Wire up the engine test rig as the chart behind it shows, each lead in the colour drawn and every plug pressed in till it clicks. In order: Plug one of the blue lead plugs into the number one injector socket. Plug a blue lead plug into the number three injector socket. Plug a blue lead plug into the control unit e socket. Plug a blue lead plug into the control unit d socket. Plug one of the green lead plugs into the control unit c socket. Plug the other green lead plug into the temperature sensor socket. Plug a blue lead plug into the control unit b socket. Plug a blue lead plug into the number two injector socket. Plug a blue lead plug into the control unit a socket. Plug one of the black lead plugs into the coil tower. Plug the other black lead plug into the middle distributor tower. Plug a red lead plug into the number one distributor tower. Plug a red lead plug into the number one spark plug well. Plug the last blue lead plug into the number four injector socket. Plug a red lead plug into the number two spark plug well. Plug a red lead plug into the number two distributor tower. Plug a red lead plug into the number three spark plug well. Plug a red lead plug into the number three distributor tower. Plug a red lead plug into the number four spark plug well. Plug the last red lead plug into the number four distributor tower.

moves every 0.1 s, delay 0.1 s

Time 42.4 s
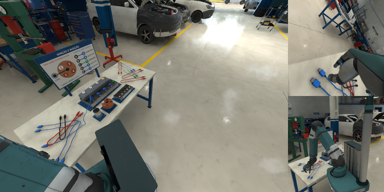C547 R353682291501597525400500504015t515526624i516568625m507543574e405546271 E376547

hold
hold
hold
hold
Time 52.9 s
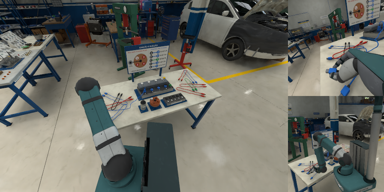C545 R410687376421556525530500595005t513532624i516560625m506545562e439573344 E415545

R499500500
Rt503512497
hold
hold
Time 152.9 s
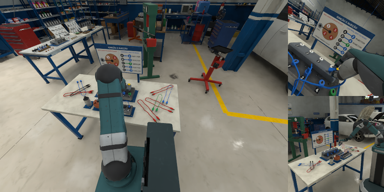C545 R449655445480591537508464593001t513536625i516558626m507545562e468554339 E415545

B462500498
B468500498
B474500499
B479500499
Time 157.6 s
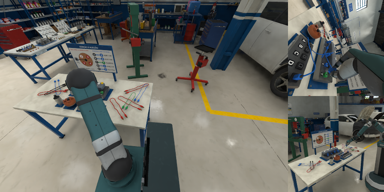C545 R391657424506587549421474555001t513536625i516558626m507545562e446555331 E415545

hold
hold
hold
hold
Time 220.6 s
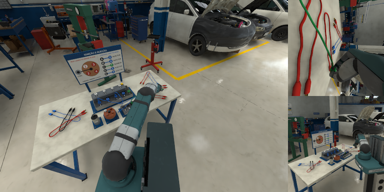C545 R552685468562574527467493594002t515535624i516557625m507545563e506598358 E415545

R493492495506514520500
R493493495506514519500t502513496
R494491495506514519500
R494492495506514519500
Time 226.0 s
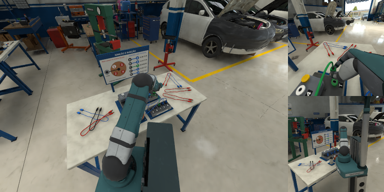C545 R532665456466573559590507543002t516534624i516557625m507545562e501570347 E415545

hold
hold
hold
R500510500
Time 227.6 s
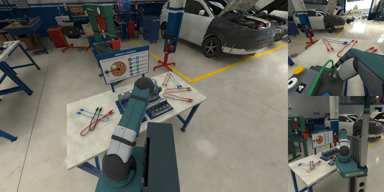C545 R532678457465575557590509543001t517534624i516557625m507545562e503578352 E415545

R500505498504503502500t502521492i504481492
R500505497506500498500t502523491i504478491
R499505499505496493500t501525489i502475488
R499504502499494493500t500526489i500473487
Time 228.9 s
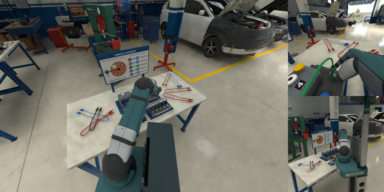C545 R532679457467575557589503546000t518536624i516557625m507545562e503579352 E415545

R499510498t502530486
R499512498
R499513498
R499514498
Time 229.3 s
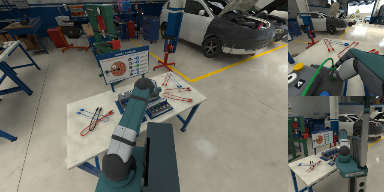C545 R532680457467575558589503546000t518536624i516557625m507545562e503580353 E415545

R500515498
R499514498
hold
R499514499
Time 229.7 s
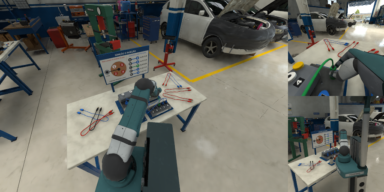C545 R532681457468575558589502546000t518536624i516557625m507545562e504580353 E415545

hold
hold
R500507499499500500500t500516495i503484494
R500501500500500500500t500501500i500499500
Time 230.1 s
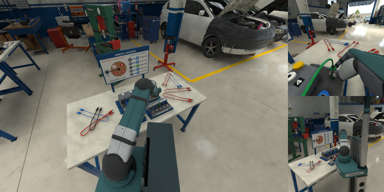C545 R532681456468575558589502547000t518536624i516557625m507545562e503580353 E415545

R500501500t500498500i499502500
R500501500t500497500i499504500
Rt500496499i499504499
hold
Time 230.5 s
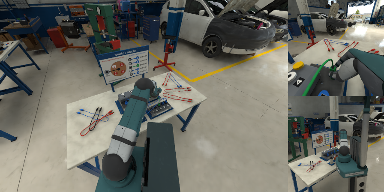C545 R532681456468575558589502546006t518532624i516560625m507545562e503580352 E415545

R501497499t500498500i500502500m500500502
R502492497t499499500i500502500
R504480493500501500500t498500501m500499507
R505468490i500501500m500499504
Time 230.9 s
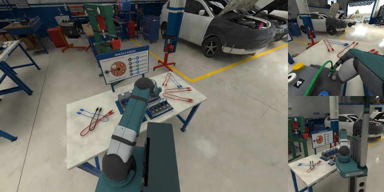C545 R533678454468575558589502546009t517530624i515563625m507544565e503577350 E415545

R505459491500501500500m500499507
R504461493500501500500t499500500m500500505
R502476496m499500505
R500491498
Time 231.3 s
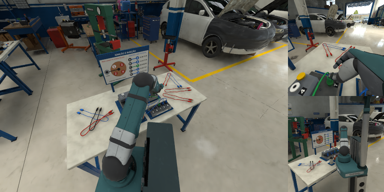C545 R534663452469574559590502545009t516530625i516564625m507543572e502566345 E415545

Rm500500502
hold
R500500500
hold
R498495501498497497500t500496500i500504500
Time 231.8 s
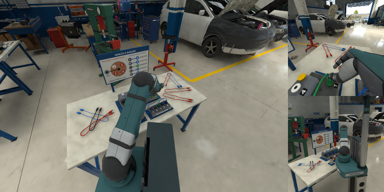C545 R534663451469575559589502545009t515530625i516564625m507543574e502566344 E415545

R494485503495491491500
R491481505493486486500
R490486505492484484500
R489493505491483484500
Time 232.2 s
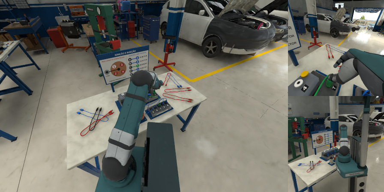C545 R532658452472583549582494557015t515526625i516568625m507543574e501564343 E415545

R489495505491483484500
R488496504492483485500
R488496504493483485500
R488497504493483485500
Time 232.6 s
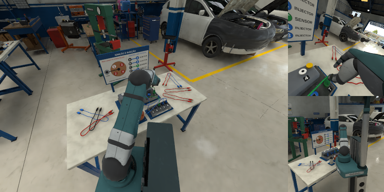C545 R528656453482593533564485576015t515526625i516568625m507543574e498563343 E415545

R489497505493483485500
R491498504494487489500
R495498502497493494500
R498499500
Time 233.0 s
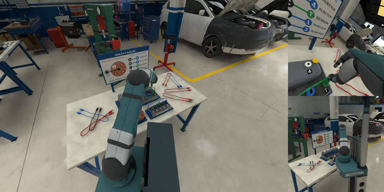C545 R525655455494597522544483588015t515526625i516568625m507543574e497563344 E415545

hold
hold
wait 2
B497500501
B491500504
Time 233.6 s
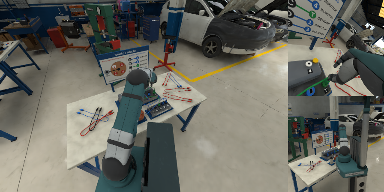C545 R524655455495597522543483589015t515526625i516568625m507543574e496563344 E415545

B483500508
B476500511
B470500514
B464499518
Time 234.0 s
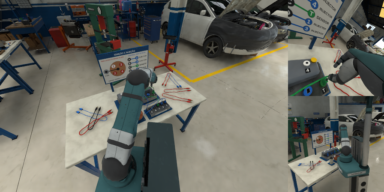C545 R525655455495597522543483588015t515526625i516568625m507543574e498563344 E415545

B458499521
R500500500 B452499522
B446499523
B441498526
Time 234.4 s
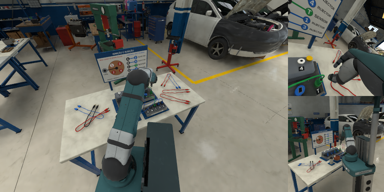C545 R525655455495597522543483588015t515526625i516568625m507543574e499563344 E415545

B436498528
B433498529
B430498530
B427498532
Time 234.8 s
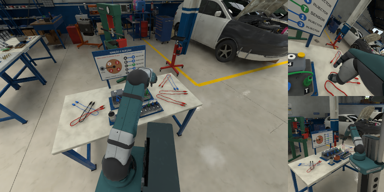C545 R524655455494597522543483588015t515526625i516568625m507543574e499563344 E415545

B424498533
B423498533
B423498534
B423497534
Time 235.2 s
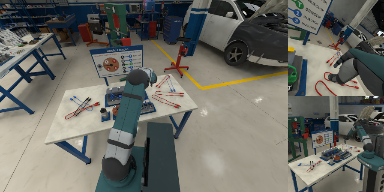C545 R524655455494597522543483589015t515526625i516568625m507543574e499563344 E415545

B423497535
R500500500 B424497533
B425498531
B428498531
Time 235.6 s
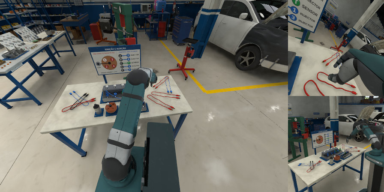C545 R524655455494597522543483589015t515526625i516568625m507543574e496563344 E415545

B431498530
B435498529
B438498526
B443498525
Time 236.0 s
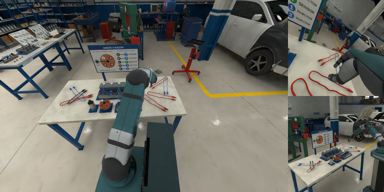C545 R524655455494597522543483589015t515526625i516568625m507543574e496563344 E415545

R500500500 B448499523
B454499519
B460499517
R500500500 B466499515
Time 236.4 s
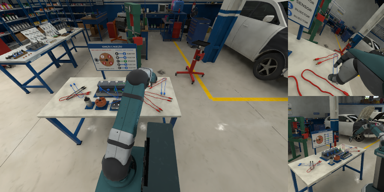C545 R524655455494597522543483589015t515526625i516568625m507543574e497563344 E415545

B472499511
B479499508
B486499506
B493500503
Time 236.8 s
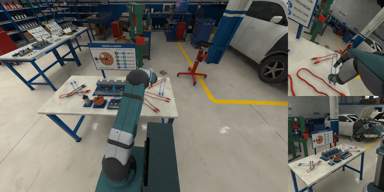C545 R524655455494597522543483588015t515526625i516568625m507543574e496563344 E415545

B497500502
B495500505
B489499509
B483499513
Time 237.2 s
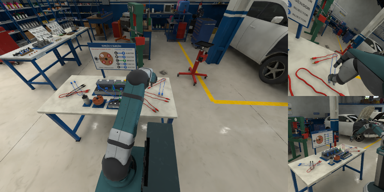C545 R525655455495597522543483588015t515526625i516568625m507543574e497563344 E415545

B477499514
B472499516
B467499519
R500500500 B462499523
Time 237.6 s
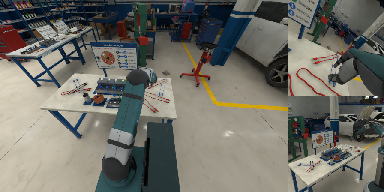C545 R525655455495597522543483588015t515526625i516568625m507543574e498563344 E415545

B457499527
B453498531
R500500500 B449498534
B444498536
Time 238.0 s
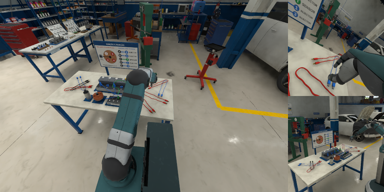C545 R524655455495597522543483588015t515526625i516568625m507543574e496563344 E415545

B440498538
B436498542
B433497544
B431497546
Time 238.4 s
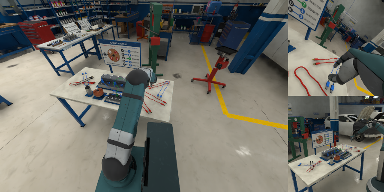C545 R524655455495597522543483589015t515526625i516568625m507543574e499563344 E415545

B428497548
B426497549
B424496551
B423496552
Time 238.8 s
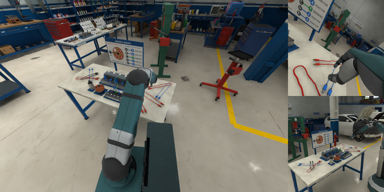C545 R524655455494597522543483589015t515526625i516568625m507543574e499563344 E415545

B422496552
R500500500 B422496551
B421496552
B421496552
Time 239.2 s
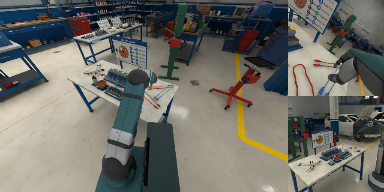C545 R524655455494597522543483589015t515526625i516568625m507543574e496563344 E415545

B422496552
B422496551
B424496549
B425497548
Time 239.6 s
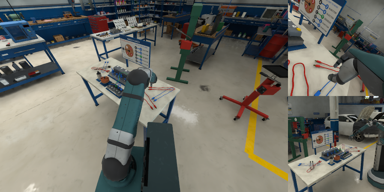C545 R524655455494597522543483589015t515526625i516568625m507543574e499563344 E415545

B429497546
B431497546
B434497544
B436497541
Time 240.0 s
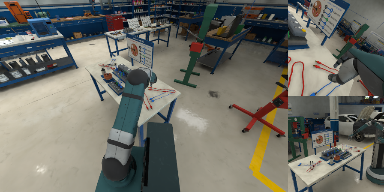C545 R524655455494597522543483589015t515526625i516568625m507543574e499563344 E415545

B441498538
B444498536
B448498533
B452498531
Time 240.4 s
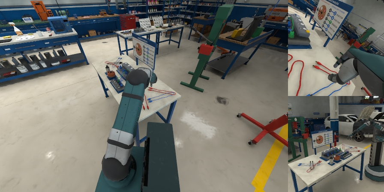C545 R524655455494597522543483589015t515526625i516568625m507543574e498563344 E415545

R501500500 B457499527
B462499523
B467499520
B473499517
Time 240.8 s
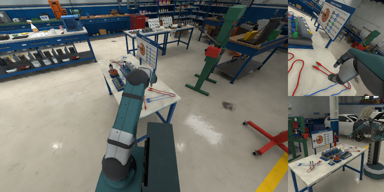C545 R524655455494597522543483589015t515526625i516568625m507543574e497563344 E415545

R500500500 B477500513
B483500509
B488500507
hold
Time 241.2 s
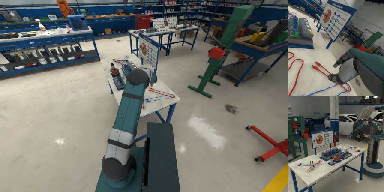C545 R524655455494597522543483588015t515526625i516568625m507543574e496563344 E415545

hold
hold
hold
hold
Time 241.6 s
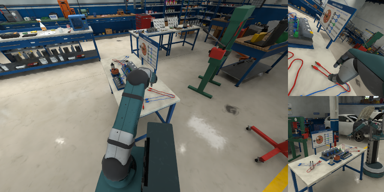C545 R524655455495597522543483588015t515526625i516568625m507543574e496563344 E415545

hold
hold
hold
hold
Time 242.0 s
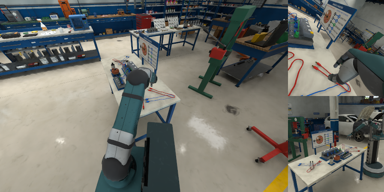C545 R524655455495597522543483588015t515526625i516568625m507543574e496563344 E415545

E500503
E500521
E499549
E498574
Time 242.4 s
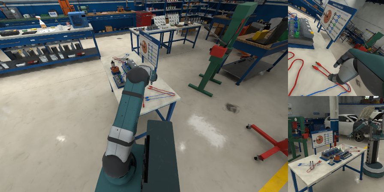C547 R524655455495597522543483588015t515526625i516568625m507543574e496563345 E415547

E498580
E498563
hold
hold
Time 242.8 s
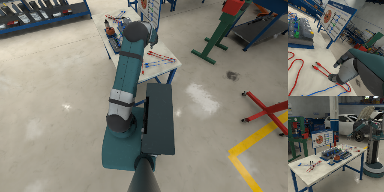C564 R523651460494597522543483589015t515526625i516568625m507543574e495559350 E415564

hold
hold
hold
hold
R493512491497492493500
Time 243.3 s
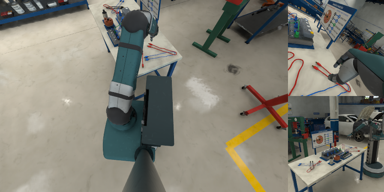C566 R522650461494597522542483589015t515526625i516568625m507543574e495558350 E414566

R486524483494484487500
R482530479492480483500
R482530478492480483500
R482531478493480484500
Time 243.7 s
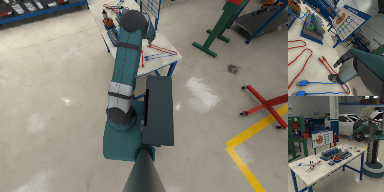C566 R517661453511599513515485598015t515526625i516568625m507543574e493558351 E414566

R482531478493480484500
R482530479493480485500
R484528480494481486500
R487523483495484488500
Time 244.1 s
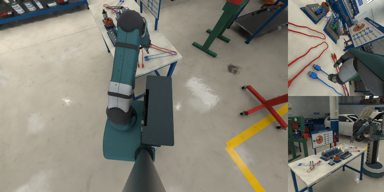C566 R511673444529595510485494599015t515526625i516568625m507543574e491559352 E414566

R489518486496487491500
R494510492497493495500
R498504497
R500500500500500500500
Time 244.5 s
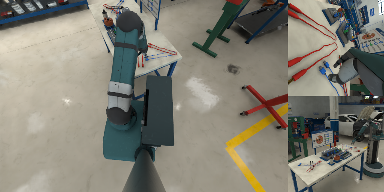C566 R508678440537593510473500596015t515526625i516568625m507543574e490560353 E414566

hold
hold
R504515505500501500500
R508530508500502501500
R508535508
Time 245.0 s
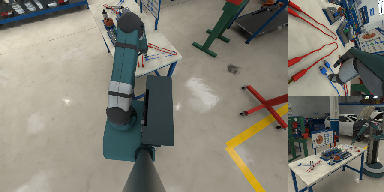C566 R509682442536593510474500597015t515526625i516568625m507543574e490562355 E414566

R505528505
R502520502500500500500
R501515501
R500511500
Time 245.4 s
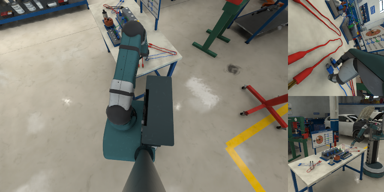C566 R511693444536593509476500597015t515526625i516568625m507543574e492572360 E414566

R500509500
R500505500
hold
hold
